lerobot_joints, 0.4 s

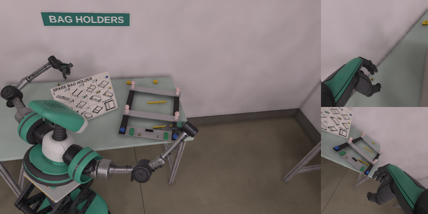R joints 128 66 -51 55 90 -116 -36, 475 -521 356, 0 1 -100, 83 56 1, 45, tips 15 17 124, 21 76 125, 4 76 125, -13 77 122, -28 79 109. L joints 137 82 -96 100 72 -88 45, 541 469 207, 0 0 -100, -87 -50 0, 34, tips 14 -23 124, 23 -71 125, 7 -72 125, -10 -40 66, -22 -39 59. Torso joints 132. Base. Camera -315 -786 1401, 62 32 -72, 55 -83 11
{"right_j1.pos": 128.4, "right_j2.pos": 66.4, "right_j3.pos": -51.3, "right_j4.pos": 55.2, "right_j5.pos": 90.3, "right_j6.pos": -115.7, "right_j7.pos": -36.4, "right_grip.pos": 46, "right_thumb_x.pos": 15.1, "right_thumb_y.pos": 16.8, "right_thumb_z.pos": 124.3, "right_index_x.pos": 21.0, "right_index_y.pos": 76.4, "right_index_z.pos": 125.0, "right_middle_x.pos": 3.6, "right_middle_y.pos": 76.4, "right_middle_z.pos": 125.1, "right_ring_x.pos": -13.0, "right_ring_y.pos": 76.8, "right_ring_z.pos": 122.0, "right_little_x.pos": -27.6, "right_little_y.pos": 78.8, "right_little_z.pos": 108.9, "left_j1.pos": 136.8, "left_j2.pos": 81.7, "left_j3.pos": -95.6, "left_j4.pos": 100.1, "left_j5.pos": 71.7, "left_j6.pos": -87.9, "left_j7.pos": 44.9, "left_grip.pos": 35, "left_thumb_x.pos": 14.4, "left_thumb_y.pos": -23.0, "left_thumb_z.pos": 123.8, "left_index_x.pos": 23.5, "left_index_y.pos": -71.5, "left_index_z.pos": 125.3, "left_middle_x.pos": 6.6, "left_middle_y.pos": -71.5, "left_middle_z.pos": 125.0, "left_ring_x.pos": -10.0, "left_ring_y.pos": -39.7, "left_ring_z.pos": 65.6, "left_little_x.pos": -21.5, "left_little_y.pos": -39.0, "left_little_z.pos": 59.5, "t1.pos": 131.7, "forward.pos": 0.0, "left.pos": 0.0, "turn_left.pos": 0.0}

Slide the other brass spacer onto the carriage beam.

{"right_j1.pos": 128.2, "right_j2.pos": 66.4, "right_j3.pos": -51.3, "right_j4.pos": 55.2, "right_j5.pos": 90.3, "right_j6.pos": -115.7, "right_j7.pos": -36.4, "right_grip.pos": 46, "right_thumb_x.pos": 15.1, "right_thumb_y.pos": 16.8, "right_thumb_z.pos": 124.3, "right_index_x.pos": 21.0, "right_index_y.pos": 76.4, "right_index_z.pos": 125.0, "right_middle_x.pos": 3.6, "right_middle_y.pos": 76.4, "right_middle_z.pos": 125.1, "right_ring_x.pos": -13.0, "right_ring_y.pos": 76.8, "right_ring_z.pos": 122.0, "right_little_x.pos": -27.6, "right_little_y.pos": 78.8, "right_little_z.pos": 108.9, "left_j1.pos": 134.7, "left_j2.pos": 77.6, "left_j3.pos": -105.5, "left_j4.pos": 87.8, "left_j5.pos": 60.4, "left_j6.pos": -89.9, "left_j7.pos": 68.5, "left_grip.pos": 35, "left_thumb_x.pos": 14.6, "left_thumb_y.pos": -23.4, "left_thumb_z.pos": 123.8, "left_index_x.pos": 23.5, "left_index_y.pos": -71.5, "left_index_z.pos": 125.3, "left_middle_x.pos": 6.5, "left_middle_y.pos": -71.6, "left_middle_z.pos": 124.9, "left_ring_x.pos": -10.1, "left_ring_y.pos": -39.7, "left_ring_z.pos": 65.7, "left_little_x.pos": -21.3, "left_little_y.pos": -39.0, "left_little_z.pos": 59.5, "t1.pos": 132.1, "forward.pos": 0.0, "left.pos": 0.3, "turn_left.pos": 0.0}
